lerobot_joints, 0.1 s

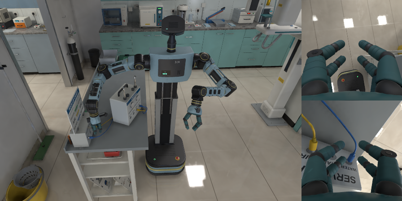R joints -22 75 8 88 75 -70 -31, 384 -556 957, 10 -3 -100, 88 47 7, 25, tips 19 -21 131, 19 21 131, -19 21 131, -19 -20 132. L joints 59 34 -58 108 -133 80 -36, 557 67 1131, 53 -24 -81, -17 -97 17, 25, tips 19 21 131, 19 -21 131, -19 -21 131, -19 20 132. Torso joints 846. Base. Camera 1344 -198 1928, -80 3 -60, 4 100 -1
{"right_j1.pos": -21.9, "right_j2.pos": 75.1, "right_j3.pos": 7.8, "right_j4.pos": 88.3, "right_j5.pos": 74.8, "right_j6.pos": -69.5, "right_j7.pos": -31.2, "right_grip.pos": 23, "right_thumb_x.pos": 18.5, "right_thumb_y.pos": -20.7, "right_thumb_z.pos": 131.2, "right_index_x.pos": 18.6, "right_index_y.pos": 20.9, "right_index_z.pos": 131.2, "right_middle_x.pos": -18.6, "right_middle_y.pos": 20.6, "right_middle_z.pos": 131.2, "right_ring_x.pos": -18.6, "right_ring_y.pos": -20.4, "right_ring_z.pos": 131.6, "left_j1.pos": 58.6, "left_j2.pos": 34.2, "left_j3.pos": -58.4, "left_j4.pos": 108.3, "left_j5.pos": -133.5, "left_j6.pos": 80.4, "left_j7.pos": -35.6, "left_grip.pos": 22, "left_thumb_x.pos": 18.8, "left_thumb_y.pos": 20.6, "left_thumb_z.pos": 131.2, "left_index_x.pos": 18.6, "left_index_y.pos": -20.7, "left_index_z.pos": 131.2, "left_middle_x.pos": -18.6, "left_middle_y.pos": -20.7, "left_middle_z.pos": 131.2, "left_ring_x.pos": -18.6, "left_ring_y.pos": 20.2, "left_ring_z.pos": 131.6, "t1.pos": 846.1, "forward.pos": 0.0, "left.pos": 0.0, "turn_left.pos": 0.0}

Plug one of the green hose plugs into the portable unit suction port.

{"right_j1.pos": -41.4, "right_j2.pos": 71.2, "right_j3.pos": 26.2, "right_j4.pos": 102.7, "right_j5.pos": 62.9, "right_j6.pos": -70.7, "right_j7.pos": -38.7, "right_grip.pos": 22, "right_thumb_x.pos": 18.6, "right_thumb_y.pos": -20.5, "right_thumb_z.pos": 131.2, "right_index_x.pos": 18.6, "right_index_y.pos": 20.6, "right_index_z.pos": 131.1, "right_middle_x.pos": -18.6, "right_middle_y.pos": 21.4, "right_middle_z.pos": 131.0, "right_ring_x.pos": -18.6, "right_ring_y.pos": -20.6, "right_ring_z.pos": 131.4, "left_j1.pos": 58.6, "left_j2.pos": 34.2, "left_j3.pos": -58.4, "left_j4.pos": 108.4, "left_j5.pos": -133.5, "left_j6.pos": 80.4, "left_j7.pos": -35.5, "left_grip.pos": 22, "left_thumb_x.pos": 18.8, "left_thumb_y.pos": 20.6, "left_thumb_z.pos": 131.2, "left_index_x.pos": 18.6, "left_index_y.pos": -20.8, "left_index_z.pos": 131.1, "left_middle_x.pos": -18.6, "left_middle_y.pos": -20.8, "left_middle_z.pos": 131.1, "left_ring_x.pos": -18.6, "left_ring_y.pos": 20.2, "left_ring_z.pos": 131.6, "t1.pos": 846.0, "forward.pos": 0.0, "left.pos": 0.0, "turn_left.pos": 0.0}
